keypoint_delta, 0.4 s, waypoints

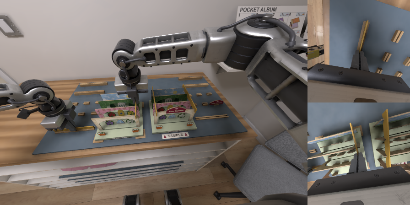R -78 315 318, -2 99 16, 99 0 10, 2. L -360 408 238, -5 100 0, -11 0 99, 2. Base. Head -6 46. Camera 1299, 0 72 70, 100 0 0

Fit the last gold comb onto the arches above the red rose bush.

R500503501484500498516500502 L500501500500499496499499505 B500500500
